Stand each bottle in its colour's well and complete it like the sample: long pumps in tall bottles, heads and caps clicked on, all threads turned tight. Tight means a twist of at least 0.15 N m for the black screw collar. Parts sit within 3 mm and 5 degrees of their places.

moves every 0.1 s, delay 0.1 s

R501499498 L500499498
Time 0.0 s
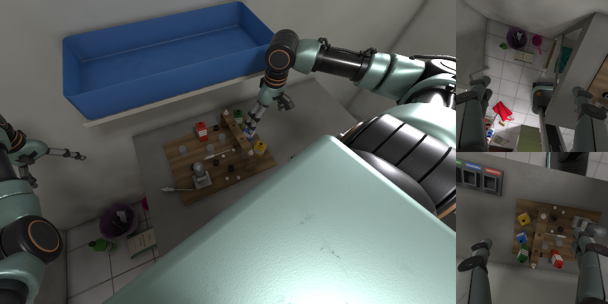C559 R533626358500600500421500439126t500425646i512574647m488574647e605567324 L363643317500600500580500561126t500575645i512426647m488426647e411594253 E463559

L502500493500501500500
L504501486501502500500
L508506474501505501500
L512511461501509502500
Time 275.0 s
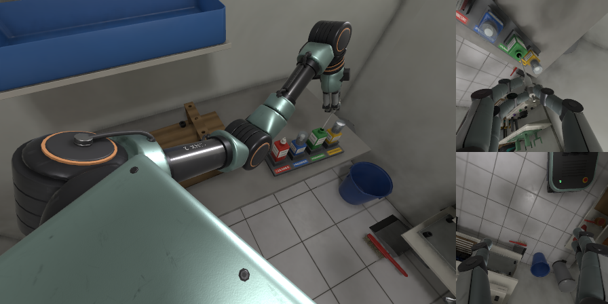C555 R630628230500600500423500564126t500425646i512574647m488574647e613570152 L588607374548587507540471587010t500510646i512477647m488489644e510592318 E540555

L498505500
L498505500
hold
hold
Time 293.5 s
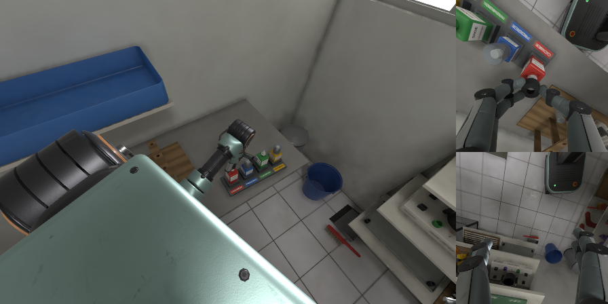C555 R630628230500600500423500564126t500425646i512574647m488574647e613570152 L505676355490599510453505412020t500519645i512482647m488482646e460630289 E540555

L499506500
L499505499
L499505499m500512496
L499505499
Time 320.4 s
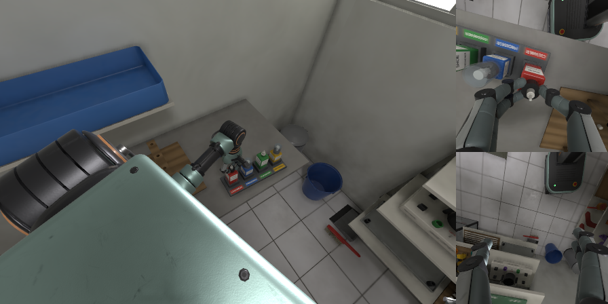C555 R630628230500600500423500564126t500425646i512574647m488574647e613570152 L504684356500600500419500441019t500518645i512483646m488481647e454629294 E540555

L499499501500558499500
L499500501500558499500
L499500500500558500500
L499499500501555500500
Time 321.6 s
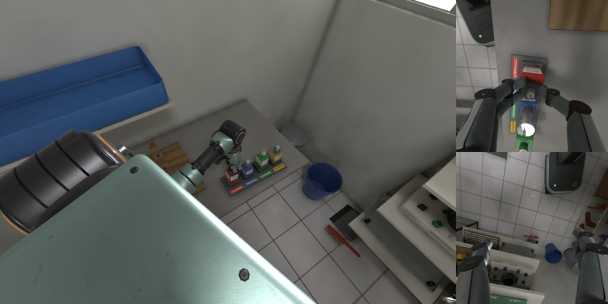C555 R630628230500600500423500564126t500425646i512574647m488574647e613570152 L504684356500600499449501586019t500518645i512483646m488481647e454628295 E540555

L499499500501506500500
L499500500500505500500
L499499500500499500500
hold
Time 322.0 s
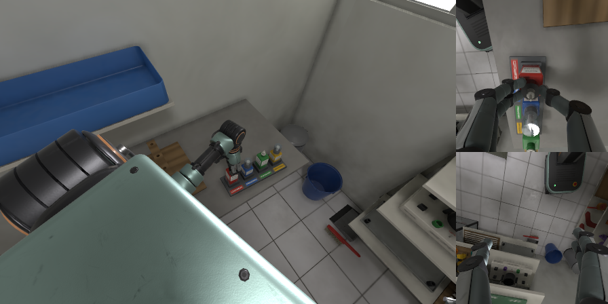C555 R630627230500600500423500564126t500425646i512574647m488574647e613570152 L505684356500600500457500590020t500518645i512483646m488481647e454628295 E540555

hold
hold
hold
L499499499500502500500t500482493i500514495m500516494
Lt500493497i500505498m500506498
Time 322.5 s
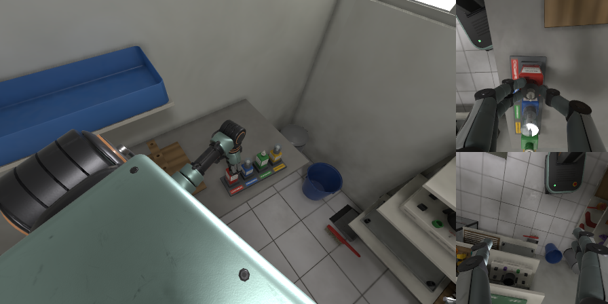C555 R630627230500600500423500564126t500425646i512574647m488574647e613570152 L505684356500600500454500589019t500518645i512483646m488481647e454628295 E540555

Lt500501500i500499500m500499500
L499497500500500500500t500502500i500498500m500498500
L499487500t500502500i500497500m500497500
L498477499t500503500i500496500m500497500
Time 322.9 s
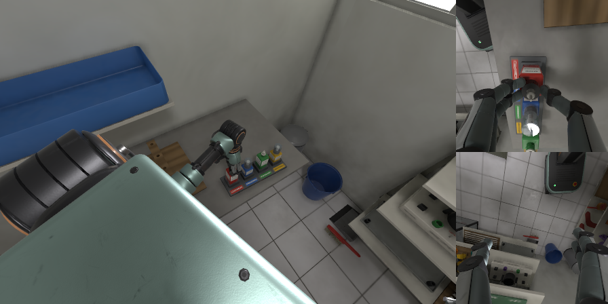C555 R630627230500600500423500564126t500425646i512574647m488574647e613570152 L505683356500600500455500589024t500521645i512481646m488479647e454628295 E540555

L497475495t500504500i500495500m500496500
L493481489m500498499
L485493475500499500500
L476504461500498500500t500501500i500498501
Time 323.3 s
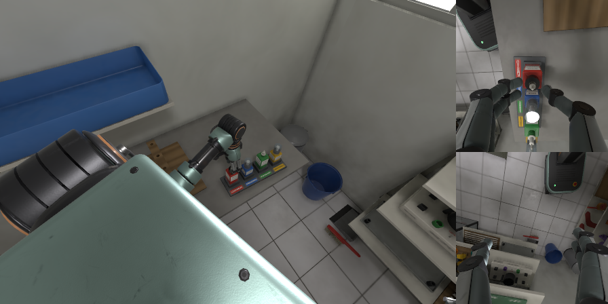C555 R630628230500600500423500564126t500425646i512574647m488574647e613570152 L504675354500600500455500589032t500525645i512477646m488475647e452628295 E540555

L469511453500497500500t500501500
L465513452500497500500
L461516453500497500500
L458517457499497500500
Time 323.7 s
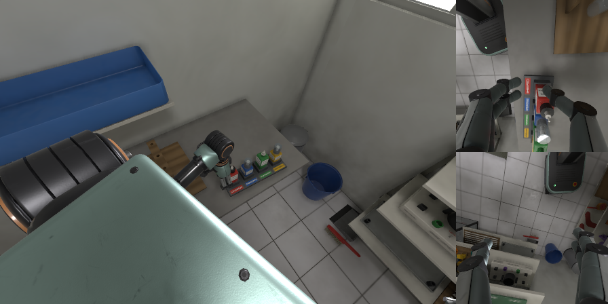C555 R630627230500600500423500564126t500425646i512574647m488574647e613570152 L492678337500600501452499588034t500526645i512475647m488475646e437628280 E540555

L454518463499497500500
L450519469500496500500
L446519477500496500500
L443518484500496499500
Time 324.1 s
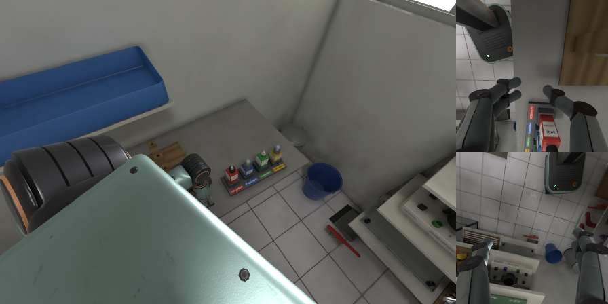C555 R631628230500600500423500564126t500425646i512574647m488574647e613571152 L474686321500600501448499585034t500526645i512475647m488475646e414618270 E540555

L442517494499496499500
L440517503499496500500
L442515514500496500500
L445513522500496500500
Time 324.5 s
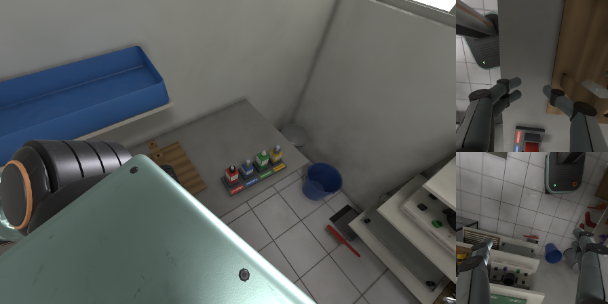C555 R631627230500600500423500564126t500425646i512574647m488574647e614571153 L450693317500600500443500582034t500526645i512475647m488475646e392596280 E540555

L447511531500496500500
L450510536500497500500
L454509541500497500500
L457509544501497500500
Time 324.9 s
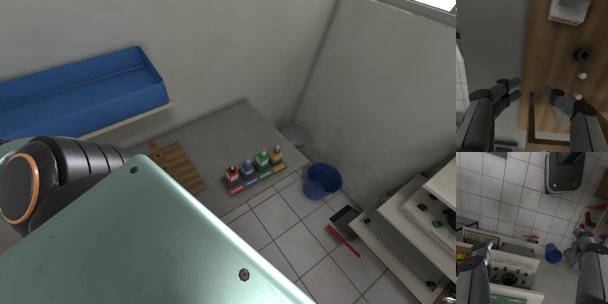C555 R631627230500600500423500564126t500425646i512574647m488574647e614571152 L429698329500600500438500579034t500526645i512475647m488475646e387580297 E540555

L464508543501498500500
L469509539500498500500
L481511526
L490513515
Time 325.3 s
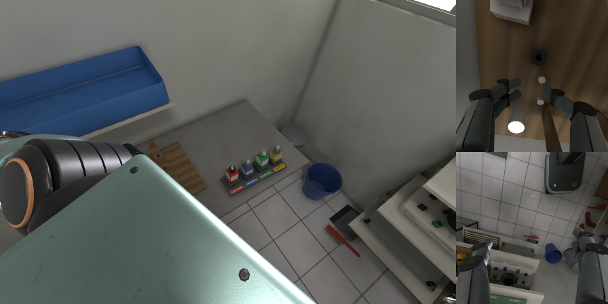C555 R631627230500600500423500564126t500425646i512574647m488574647e614571152 L413702346501600500436501576034t500526645i512475647m488475646e390583301 E540555

L496509505501500501500
hold
hold
L500499499
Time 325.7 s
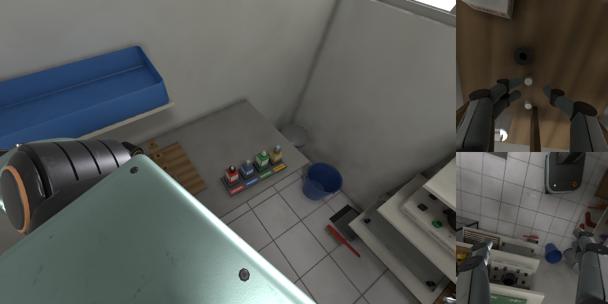C555 R631627230500600500423500564126t500425646i512574647m488574647e614571152 L410706351500600500435500576034t500526645i512475647m488475646e393590299 E540555

hold
hold
hold
L500499499
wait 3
Lt500495500i500506499m500504500
hold
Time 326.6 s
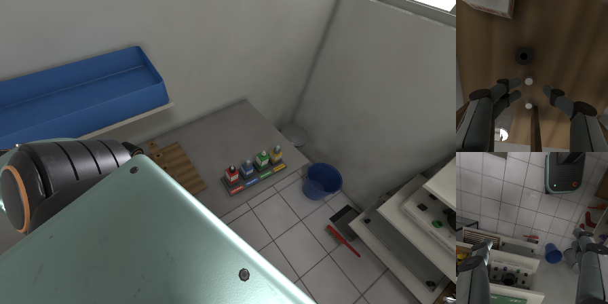C555 R631627230500600500423500564126t500425646i512574647m488574647e614571152 L410706351500600500435500576034t500526645i512475647m488475646e393589299 E540555

Lt500495500
Lt500496500i500503500m500504500
Lt500498500i500501500m500501500
Lt500495498i500504499m500504499
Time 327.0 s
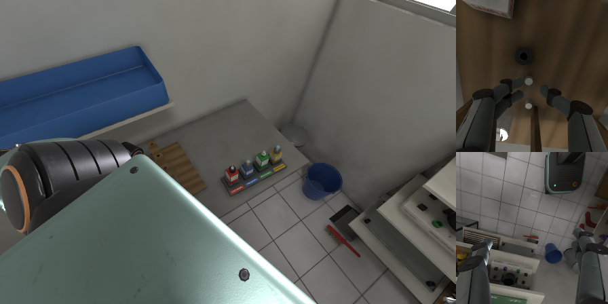C555 R631627230500600500423500564126t500425646i512574647m488574647e614571152 L410706350500600500435500576023t500520645i512480646m488479646e393589299 E540555

Lt500499500i500501500m500500501
Lt500496499i500503500m500503500
L500504498t500501501i500499501m500499501
L500511496500499500500t500502501m500501500
L501516495
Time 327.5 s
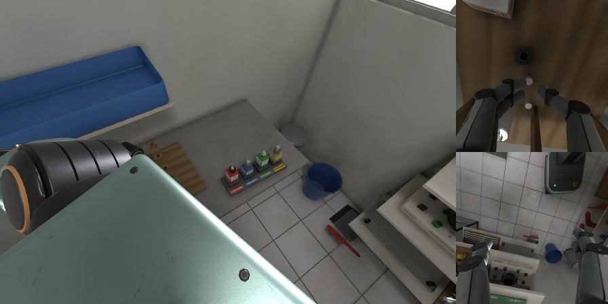C555 R631627230500600500423500564126t500425646i512574647m488574647e614571152 L410706351500600500435500576017t500517644i512483646m488482646e393590299 E540555

L501516497500499499500
L500512499
L500506499
hold
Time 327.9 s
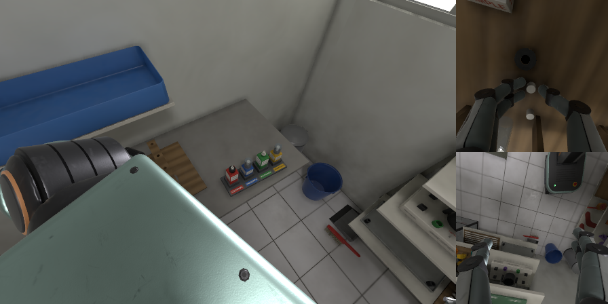C555 R631627230500600500423500564126t500425646i512574647m488574647e614571152 L411713349501600500434501575020t500519645i512482647m488482646e397597296 E540555

hold
L500499499t500496500i500504500m500504500
L500498499500500500500t500495500i500505500m500505500
Lt500495500i500505500m500505500
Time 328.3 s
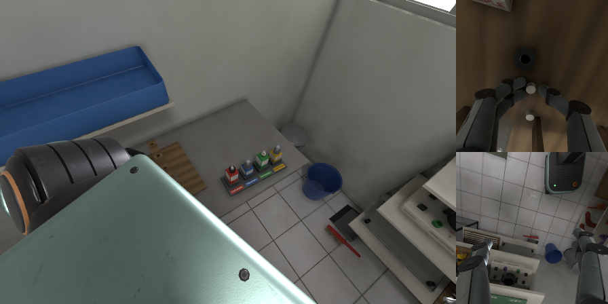C555 R631627230500600500423500564126t500425646i512574647m488574647e614571152 L411713350501600500434500575020t500519645i512482647m488482646e397598296 E540555

Lt500495500i500505500m500505500
Lt500498500i500502500m500501500
Lt500494497i500505498m500504498
Lt500492496i500506497m500505497
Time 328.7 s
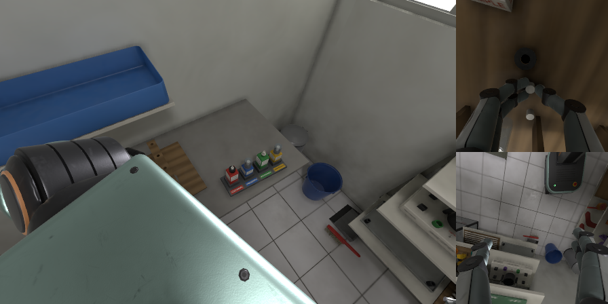C555 R631627230500600500423500564126t500425646i512574647m488574647e614571152 L411713349501600500434500575008t500513646i512487647m488488647e397597296 E540555

Lt500495498i500505498m500504499
Lt500495498i500505498
L500498499m500504499
L501490498500500501500t500494498i500506498
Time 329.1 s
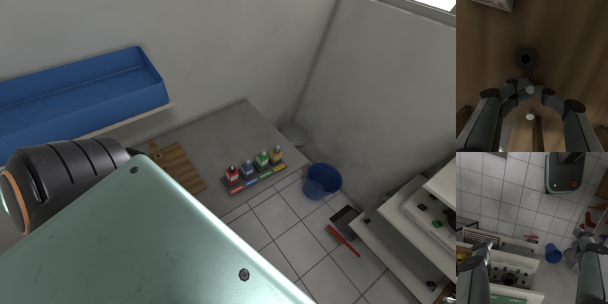C555 R631627230500600500423500564126t500425646i512574647m488574647e614571152 L411713349501600500434500575005t500511644i512489646m488489646e397597296 E540555

L505482494499499502500
L514476483498498504500
L524473470496496505500
L532473462495495505500
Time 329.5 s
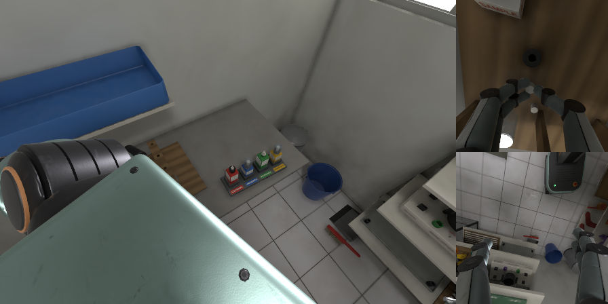C555 R631627230500600500423500564126t500425646i512574647m488574647e614571152 L413707346497600499433499574005t500511645i512489646m488490646e393591297 E540555

L538473458494494505500t500493497i500506498m500505498
L543473460494493504500t500492497i500507498
L546473466495492503500t500491496i500508497m500506498
L550474478497492501500
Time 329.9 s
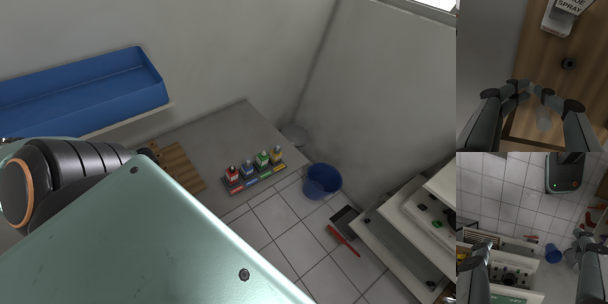C555 R631627230500600500423500564126t500425646i512574647m488574647e614571152 L429696330491599491427499569004t500511645i512489646m488490646e389584298 E540555

L556474490499492499500t500491496i500509496m500507497
L556477505500493497500
L556480516502494496500t500494498i500506498m500504499
L555482524503495496500
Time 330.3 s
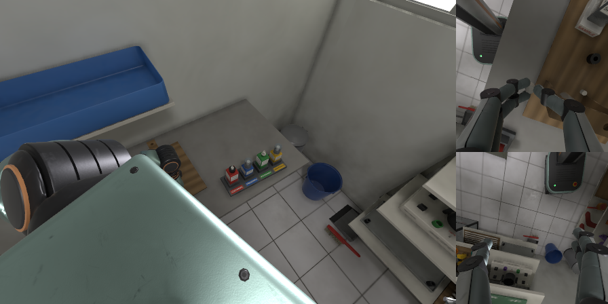C555 R631627230500600500423500564126t500425646i512574647m488574647e614571152 L448686325491599488421501561004t500511645i512489646m488490646e394595293 E540555

L554484528503496496500
L553484531503496496500
L553485532503496496500
L553484533504497496500
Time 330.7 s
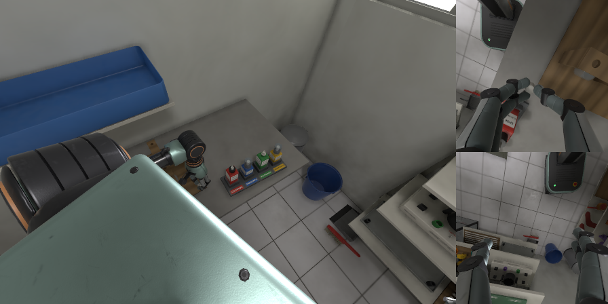C555 R631627230500600500423500564126t500425646i512574647m488574647e613571152 L474678337499600492416503555004t500511645i512489646m488490646e413615292 E540555

L551485532504497496500
L547486529503497497500t500495498
L541489525502497498500i500505498
L531493519502497499500m500503499
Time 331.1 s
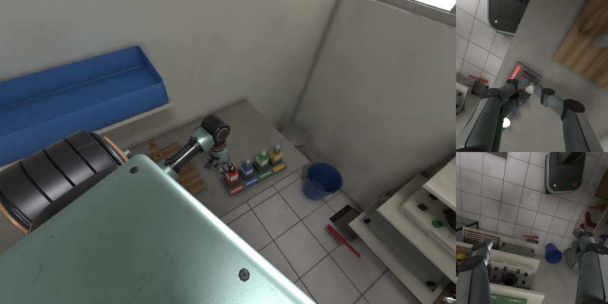C555 R630628230500600500423500564126t500425646i512574647m488574647e613570152 L495672350504600496414505551004t500511645i512489646m488490646e438625296 E540555

L517498511
L507500505
L500500501501500500500
hold
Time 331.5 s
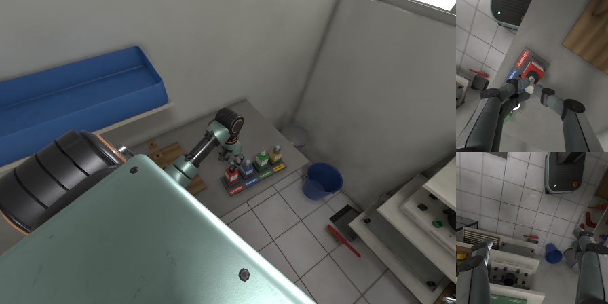C555 R630628230500600500423500564126t500425646i512574647m488574647e613570152 L504671356504600498413505549005t500511645i512489646m488490646e450627299 E540555

hold
hold
hold
L499500500t500492496i500507497m500506497
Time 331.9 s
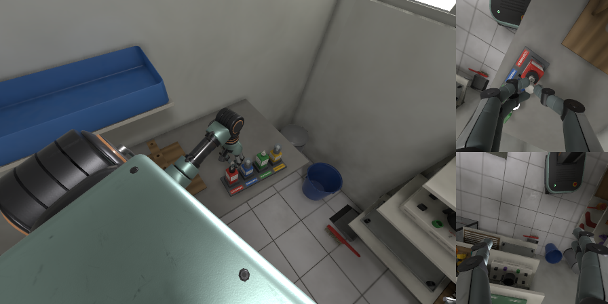C555 R630627230500600500423500564126t500425646i512574647m488574647e613570152 L505671356504600498413505549005t500511645i512489646m488490646e450627299 E540555

L499502500i500508497
L498503500t500491496i500509497m500507497
L498505500m500506498
L498505500
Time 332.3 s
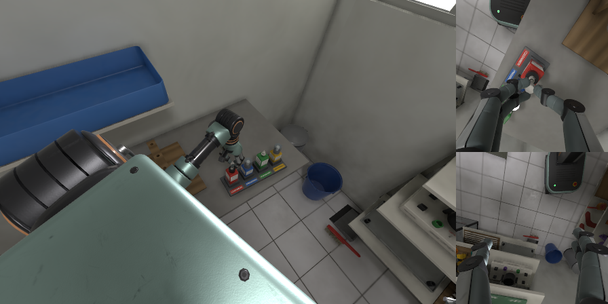C555 R630627230500600500423500564126t500425646i512574647m488574647e613570152 L504672356505600498413505549004t500511645i512489646m488490646e450627298 E540555

L499505500
L499505500
L499506499
L499506499
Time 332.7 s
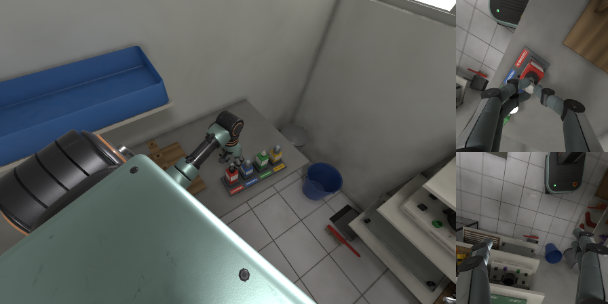C555 R630627230500600500423500564126t500425646i512574647m488574647e613570152 L504675357504600498413505549004t500511645i512489647m488490646e450627298 E540555

L499506499m500507497
L498506500t500490496i500510496m500508497
L498508500t500488495i500511496m500508497
L499509500t500487494i500512495m500509496
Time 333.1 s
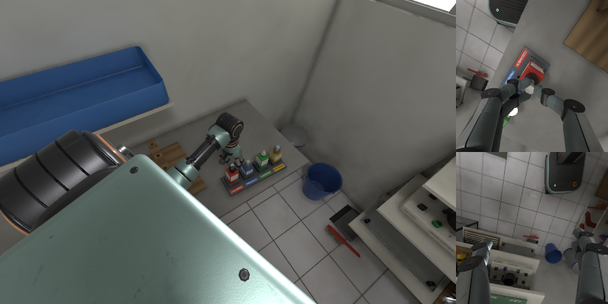C555 R630628230500600500423500564126t500425646i512574647m488574647e613570153 L505676357505600499413505549003t500511645i512490646m488491645e451627298 E540555

L499510500
L499510500m500508497
L498506500
L498503499
